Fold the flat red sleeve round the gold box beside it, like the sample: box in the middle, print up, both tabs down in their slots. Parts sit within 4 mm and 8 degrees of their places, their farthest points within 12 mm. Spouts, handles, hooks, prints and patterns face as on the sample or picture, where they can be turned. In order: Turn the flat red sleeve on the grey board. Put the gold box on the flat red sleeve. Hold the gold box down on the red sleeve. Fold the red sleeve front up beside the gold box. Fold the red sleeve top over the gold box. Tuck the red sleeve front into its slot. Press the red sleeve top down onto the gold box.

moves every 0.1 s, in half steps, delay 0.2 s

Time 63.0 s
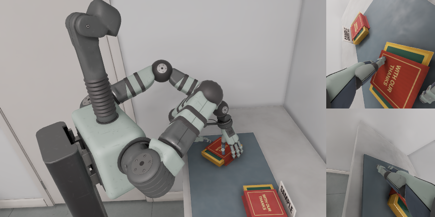C532 R518695462495600495571507570041t558573573i529623578m505632582r478624579e526592413 L555688460500591542455463581021t559429574i526398596m505391602r483398597e489594475

hold
Rr501500500
R497498497 L499500499
R490498496500504500500 L499502499
R480492491501506499500
R470484484501506499500 L499498499
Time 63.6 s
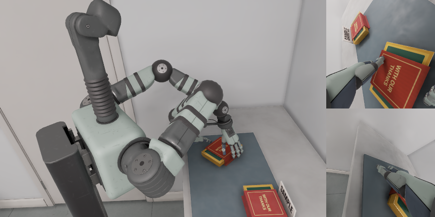C532 R517695462494600495572507569041t558573573i529623578m505632582r481624579e526592414 L555688460500591542455463581019t558427573i526398597m505391602r483398597e489595475

R453470473500504500500 L499488496
R436454459 L500474494
R427444452 L501458493500500500500i501494496m500493496r499494496
R425442450 L501446493499500501500i501491494m500490494r499491494
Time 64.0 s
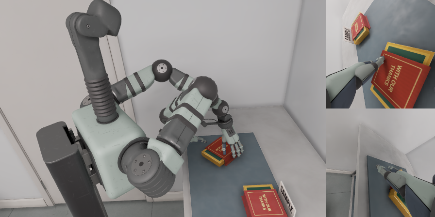C532 R508688457495600496574507567041t558573573i529623578m505632582r481624579e520586415 L555686460500591542455463581019t558427573i526398597m505391602r483398597e489593474

R439454459e469468500 L497438497496498507500
R465472476 L492434506493498513500
R484488490 L490438510493498516500
R496496496 L491444511494498514500
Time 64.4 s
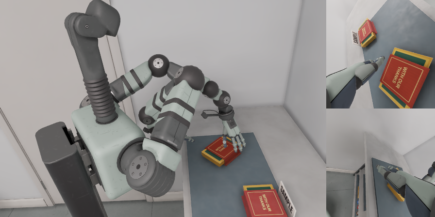C532 R495678448495600496574506567041t558573573i529623578m505632582r481624579e512579415 L554673459495592539456463582028t558427573i527390591m505382596r482389592e486586473

L492460506496500510500
L494480500497500506500
hold
hold
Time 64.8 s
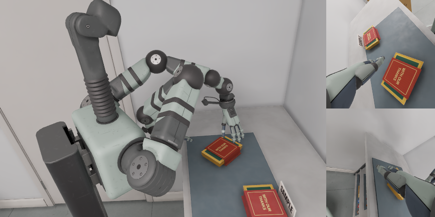C532 R495678448495600496574507567041t558573573i529623578m505632582r481624579e512578415 L553664461488593536459463583028t558427573i527389591m505381596r482389592e485583472

hold
hold
hold
hold
